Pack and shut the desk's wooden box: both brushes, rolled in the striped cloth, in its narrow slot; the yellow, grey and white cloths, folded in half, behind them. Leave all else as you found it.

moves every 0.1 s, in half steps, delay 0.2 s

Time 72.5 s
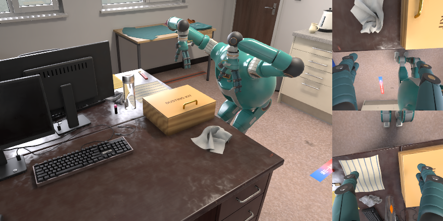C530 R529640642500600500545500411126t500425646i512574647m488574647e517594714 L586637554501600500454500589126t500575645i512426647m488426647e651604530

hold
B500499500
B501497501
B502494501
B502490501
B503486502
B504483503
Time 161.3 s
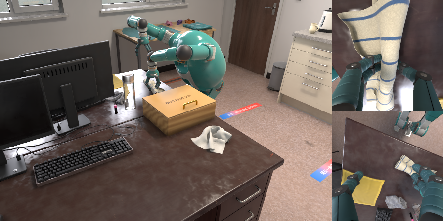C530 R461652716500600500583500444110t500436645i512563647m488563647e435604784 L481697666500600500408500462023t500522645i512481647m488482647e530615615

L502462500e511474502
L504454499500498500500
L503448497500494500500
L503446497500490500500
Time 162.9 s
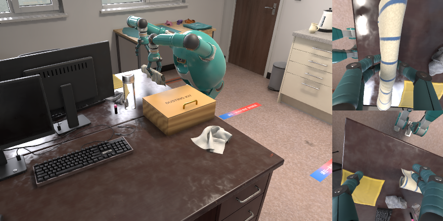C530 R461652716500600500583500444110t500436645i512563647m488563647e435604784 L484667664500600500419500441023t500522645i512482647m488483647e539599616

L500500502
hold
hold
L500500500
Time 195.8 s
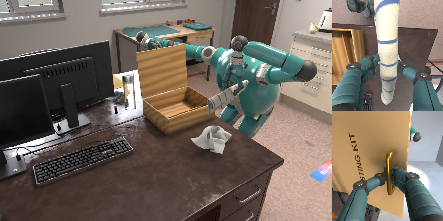C530 R495617619554522418512402482000t500498641i512501644m488502644e509636717 L584636530500600500555500417023t500522645i512481647m488484647e651599505

Re500490502 L500502500
hold
Ri500483490
hold
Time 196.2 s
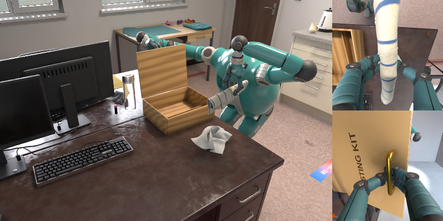C530 R495618619554522418512402482000t500500641i512500644m488502644e509636717 L584636530500600500555500417023t500522645i512481647m488484647e651599505

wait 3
R500498502
R499498504e497510495
R497500507
R495502507
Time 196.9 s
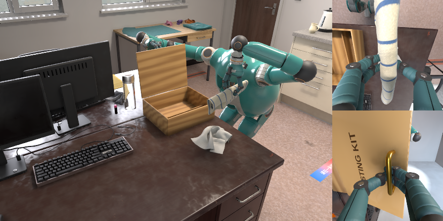C530 R495617619554522418512402482000t500499642i512500644m488502644e509636717 L584636530500600500555500417023t500522645i512481647m488484647e651599505

R496502509e497512497
R494502510500498498500m500484491e497516495
R494502510e497514495
R494502510e500512498
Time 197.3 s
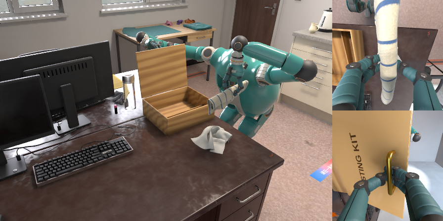C530 R495618620554521419512402482000t500499642i512500644m488502644e509639716 L584636530500600500555500417023t500522645i512481647m488484647e651599505

R494502510e500512498
R494502508e499514496
R494502508e499518494
R494504510498500500500e500512498
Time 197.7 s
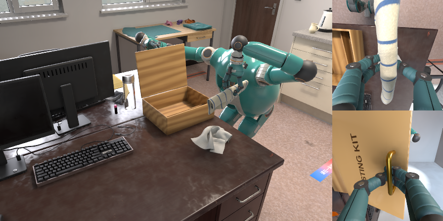C530 R494618622555521419511402482000t500500642i512500644m488502644e509642715 L584636530500600500555500417023t500522645i512481647m488484647e651599505

R494504510e499516496
R494504510i500482490e499514496
R494504508500500498500e499512496
R494504508e499514494
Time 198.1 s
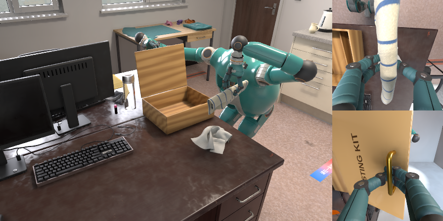C530 R493618623555520419512402483000t500500642i512500644m488502644e508645714 L584636530500600500555500417023t500522645i512481647m488484647e651599505

R494504508e499514494
R494506508e499514494
R495506507e501518496
R495504507500500498500e498516492
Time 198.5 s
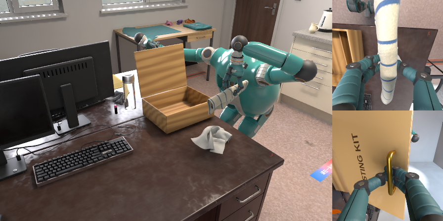C530 R492619624555520419511402484000t500500642i512501645m488502644e508648713 L584636530500600500555500417023t500522645i512481647m488484647e651599505

R494506508e498514492
R494506508e501516494
R495506507e501516494
R495506507498500500500e499512494
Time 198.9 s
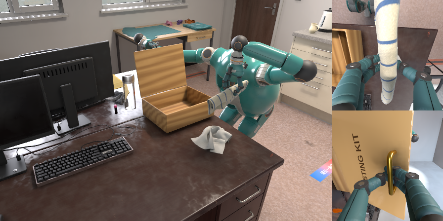C530 R492619625555519419510402484000t500500641i512501645m488502644e507651711 L584636530500600500555500417023t500522645i512481647m488484647e651599505

R494506508e501514496
R494508508
R495508507
R495506507
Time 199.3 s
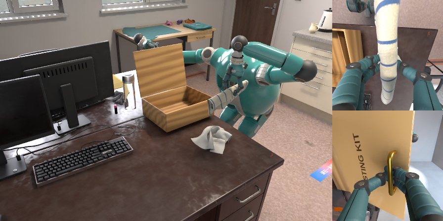C530 R491620626555518418510402485000t500500641i512501645m488502644e507654710 L584636530500600500555500417023t500522645i512481647m488484647e651599505

R494506508500500498500
R494508508
R495508505
R495506505
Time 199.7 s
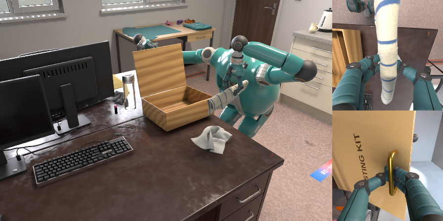C530 R490621628555517418509402485000t500500641i512501645m488502644e508654710 L584636530500600500555500417023t500522645i512481647m488484647e651599505

R495506505
R494508508t500517490i500483491m500486493
R494508508498500498500t500511493i500488494m500491495
R495508507t500505497i500493497m500495498
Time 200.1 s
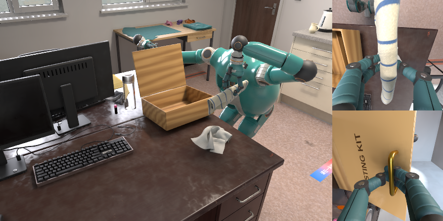C530 R489621629555517418509402486000t500500641i512501645m488502644e508655710 L584636530500600500555500417023t500522645i512481647m488484647e651599505

R495508505t500499500i500497499m500499500
R495508505t500495502i500501501m500503502
R495508505m500503501
R494508508
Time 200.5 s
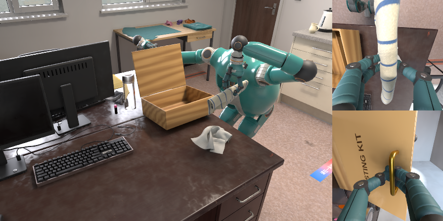C530 R489622630555516418509401487000t500498642i512503646m488504645e508656711 L584636530500600500555500417023t500522645i512481647m488484647e651599505

R495508507i500498499
R497506505t500503498i500493497m500496498
Rt500514492i500484492m500487494
Rt500523485i500476487m500480489
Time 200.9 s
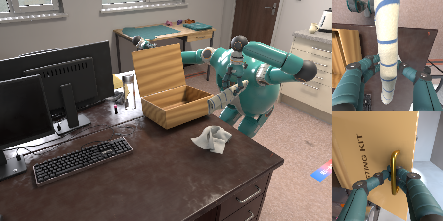C530 R488623631555516418509401487000t500495644i512507648m488507646e508656711 L584636530500600500555500417023t500522645i512481647m488484647e651599505

R498504500t500519488i500479489m500482491
Rt500510494i500486493m500489495
Rt500503498i500492496m500495498
R500504498t500497501i500497499m500499500
R501502496t500493503i500501500m500503501
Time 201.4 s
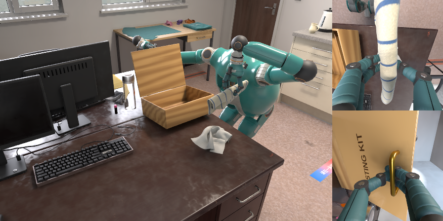C530 R488623631555516418509401487000t500501641i512502646m488503645e508656711 L584636530500600500555500417023t500522645i512481647m488484647e651599505

R501500496m500503501
R503498493i500499500
R504496491
R504494491502500502500t500503499i500493498m500496499
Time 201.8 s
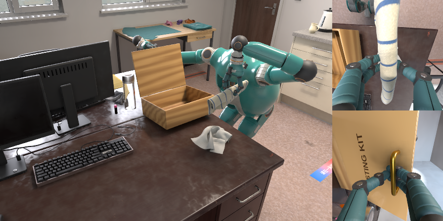C530 R488623630555516418509401487000t500496643i512506647m488506646e508656711 L584636530500600500555500417023t500522645i512481647m488484647e651599505

R504494491t500515492i500485492m500488494
R506494490t500523485i500477487m500480489
R506494490t500520488i500480489m500483491
R506494490502500502500t500511494i500487494m500489495
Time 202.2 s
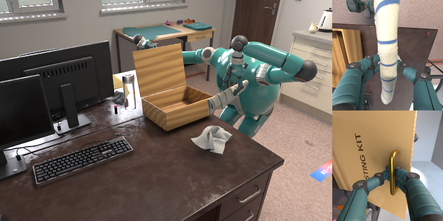C530 R490621628555517418510402485000t500498642i512503646m488504645e508655710 L584636530500600500555500417023t500522645i512481647m488484647e651599505

R506496490t500504498i500493497m500495498
R506494490t500498501i500498499m500500501
R506494490t500493502i500501500m500504501
R506496490502500502500i500501500m500503501
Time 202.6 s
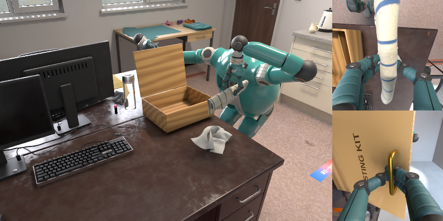C530 R491620625555519418510402484000t500499641i512502646m488503645e507654709 L584636530500600500555500417023t500522645i512481647m488484647e651599505

R504496491
R504494491
R506496490502500502500t500509496i500490495m500492496
R506496490t500520489i500481490m500484491
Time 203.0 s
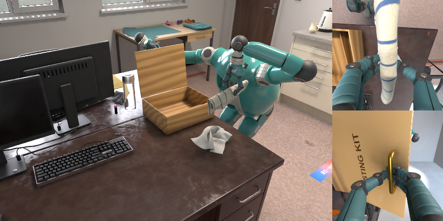C530 R493619623554520419511402483000t500494643i512506647m488507646e506654708 L584636530500600500555500417023t500522645i512481647m488484647e651599505

R506496490t500523486i500477487m500480489
R506496490
R505496493502500502500t500519488e498488500
R505496495
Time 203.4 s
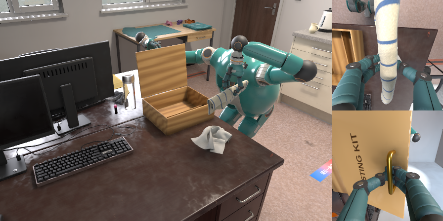C530 R495618620554521419512402482000t500499641i512502645m488503644e506653707 L584636530500600500555500417023t500522645i512481647m488484647e651599505

R505494495
Rt500519488m500484491
hold
hold
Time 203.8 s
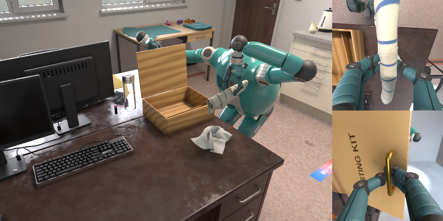C530 R496617619554522419512403481000t500500641i512500645m488502644e505651707 L584636531500600500555500417023t500522645i512481647m488484647e651599505

R500498500
R500500500
hold
hold
hold
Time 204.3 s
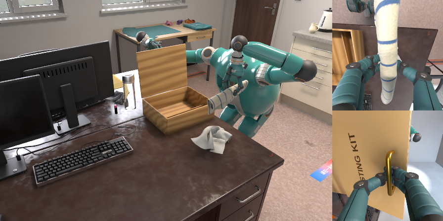C530 R496617619554522419512402481000t500500641i512500645m488502644e505652707 L584636530500600500555500417023t500522645i512481647m488484647e651599505

R500500500
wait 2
Rt500518488i500483490
Rm500485491
Rt500512491i500488493m500490494
Rt500494499i500506499m500506500
Rt500476503i500522502m500523503
Rt500471505i500528503m500522503
Rm500523503
Ri500513501m500516501
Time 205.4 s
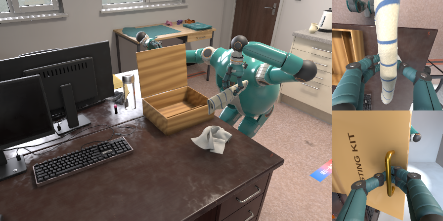C530 R496617619554522419512403481000t500494640i512506645m488507644e505652707 L584636531500600500555500417023t500522645i512481647m488484647e651599505

Ri500507499m500507500
Rt500499500i500503499m500502500
Ri500500499m500499500
Ri500499500
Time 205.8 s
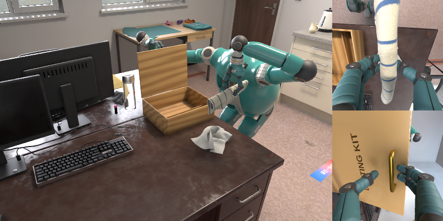C530 R496617619554522419512403481042t500470645i512529647m488530647e505652707 L584636531500600500555500417023t500522645i512481647m488484647e651599505

Rt500501500i500498500m500498499
hold
Rm500499500
R497498505
R492492512
R484488522
R478488532
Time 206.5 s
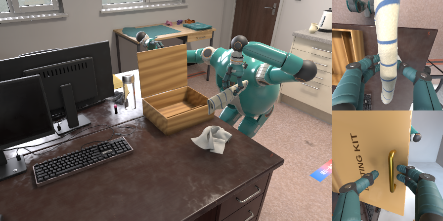C530 R495617619554522419512403481040t500471645i512528646m488528646e505651707 L584636530500600500555500417023t500522645i512481647m488484647e651599505

R474492541502500502500
R472494549507500505500
R476498557514500509500
R481502560520500514500
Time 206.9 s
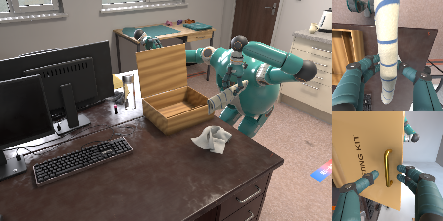C530 R491615626554523419513403481040t500471645i512528646m488528647e506649708 L584636530500600500555500417023t500522645i512481647m488484647e651599505

R488506562522500516500e510456526
R492510563524500515500
R496512562524498515500
R499514558524498515500
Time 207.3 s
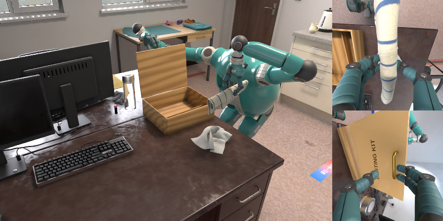C530 R486615639551538423521408468040t500471645i512528646m488528647e507641712 L584636530500600500555500417023t500522645i512481647m488484647e651599505

R506514552524500515500 L500500500
R508514543522500516500e521470530
R512514536522500516500e526460535
R515516531524500515500e528462533
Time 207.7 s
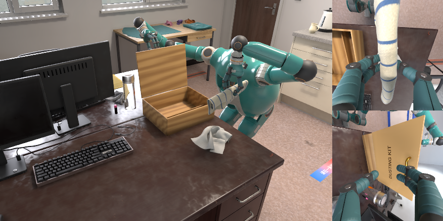C530 R486619652546557432531418452040t500471645i512528646m488528647e510634717 L584636530500600500555500417023t500522645i512481647m488484647e651599505

R517518529524500515500e532460534
R517520531522500516500e541450538
R521520528522500516500
R524524523523500513500
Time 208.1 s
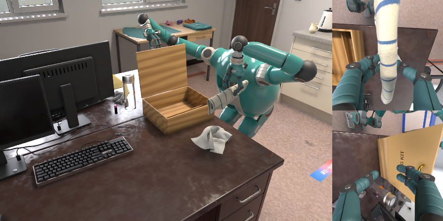C530 R489623659538573443540432439040t500471645i512528646m488528647e516626725 L584636531500600500555500417023t500522645i512481647m488484647e651599505

R523522521522500514500
R520520518517500512500
R517516512514500509500e504512507
R514512507512500506500e508498508
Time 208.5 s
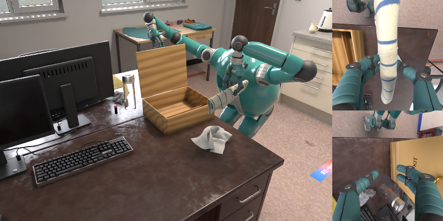C530 R494628665529585457547448429040t500471645i512528646m488528647e521624730 L584636530500600500555500417023t500522645i512481647m488484647e651599505

R509506504e505496505
R504502501502500502500e505500505
R500502500
hold
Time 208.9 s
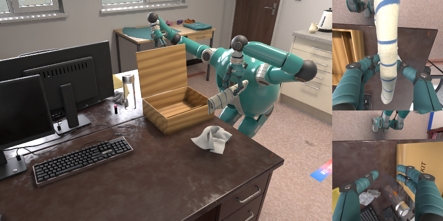C530 R497631667525590464550456425040t500471645i512528646m488528647e522626731 L584636531500600500555500417023t500522645i512481647m488484647e651599505

hold
hold
L496500501500504500500
L491500504500510500500
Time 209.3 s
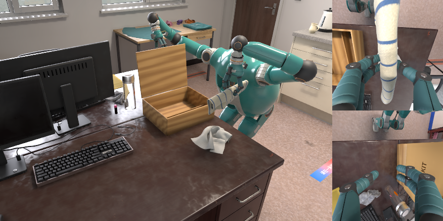C530 R497631667524590464550457425040t500471645i512528646m488528647e522625731 L584636531500600500555500417023t500522645i512481647m488484647e651599505

L483500508500518500500
L479500509500524500500
L474500510500530500500
L470500513500534500500
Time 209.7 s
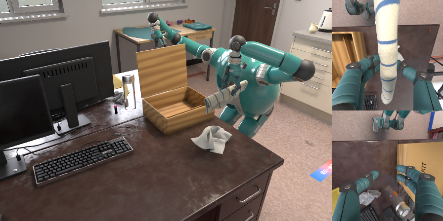C530 R497631667524590464550457425040t500471645i512528646m488528647e522625731 L581636532500600500547500411023t500522645i512481647m488484647e649598505

L469502515500534500500
L469502515498534500500
L468502513498536500500
L471500515500536500500
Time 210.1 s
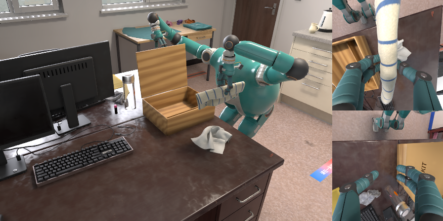C530 R496631667524590464550457425040t500471645i512528646m488528647e522625731 L575636534500600500523500403023t500522645i512481647m488484647e642597506

L471500515500536502500e471494507
L469502515500536502500e471492509
L469502515500534500500
L471502515500534500500
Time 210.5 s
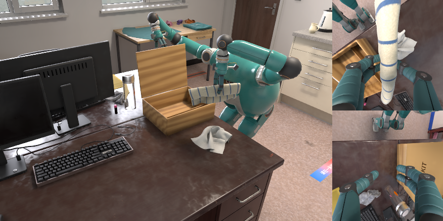C530 R496631667524590464550457425040t500471645i512528646m488528647e522625731 L568637538500600500495500400023t500522645i512481647m488484647e635596507

L471502515500536500500
L471502515500536500500
L471502517498534500500
L471502517498534500500
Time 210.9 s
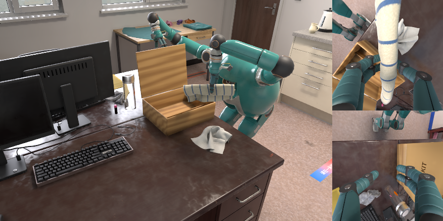C530 R497631667524590464550457425040t500471645i512528646m488528647e522625731 L561637541500600500469500405023t500522645i512481647m488484647e627596508

L471502517500536502500
L471504515500536502500
L469504515500534500500
L469502517500534500500
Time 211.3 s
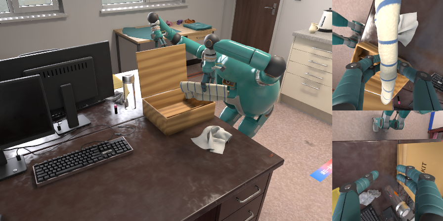C530 R496631667524590464550457425040t500471645i512528646m488528647e522625731 L555638545500600500444500417023t500522645i512481647m488484647e620596510

L469502517500536500500
L473502516500534500500e473498514
L484502510500520500500
L495500503
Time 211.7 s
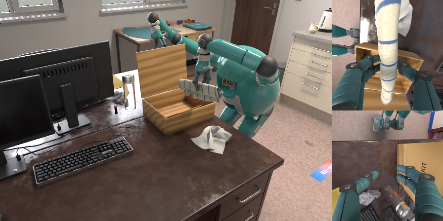C530 R496631667524590464550457425040t500471645i512528646m488528647e522625731 L548639548500600500424500435023t500522645i512481647m488484647e612597513

hold
hold
hold
L500500500
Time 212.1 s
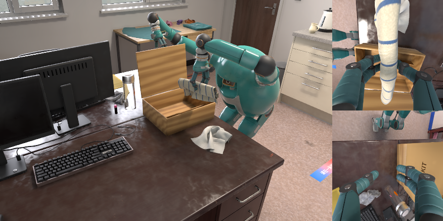C530 R497631667524590464550457425040t500471645i512528646m488528647e522625731 L547639549500600500421500439023t500522645i512481647m488484647e610597514

L498500500500502500500
L489502507500514500500
L476502514500528500500
L469504517500534500500
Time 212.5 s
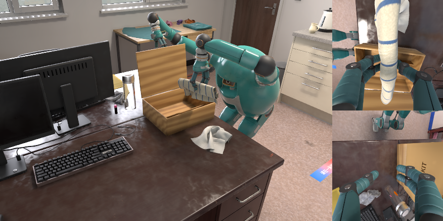C530 R497631667524590464550457425040t500471645i512528646m488528647e522625731 L546639549500600500419500441023t500522645i512481647m488484647e610597514

L470504519498534500500
L471504519498536500500
L473504518500536500500
L474506520500536502500
